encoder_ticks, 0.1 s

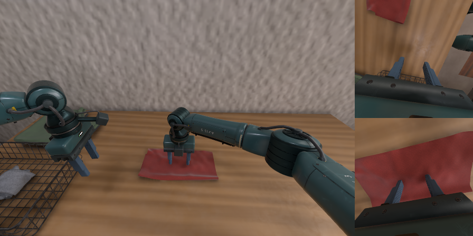R joints 76 6 -88 62 -103 83 60, 534 -6 821, 1 0 -100, -6 -100 0, 59. L joints 97 63 -94 115 -82 86 -38, 407 250 962, 0 -10 -99, -100 0 0, 50. Torso joints 369. Base. Head 0 34. Camera 118 0 1316, 83 0 -56, 0 -100 0
2908,2118,1043,2754,872,2996,2728,59,3152,2765,981,3360,1110,3028,1620,50,369,0,0,2048,2049,2439

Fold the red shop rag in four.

2905,2117,1041,2750,870,2992,2726,59,3152,2765,981,3360,1110,3028,1620,50,369,0,0,2048,2049,2439
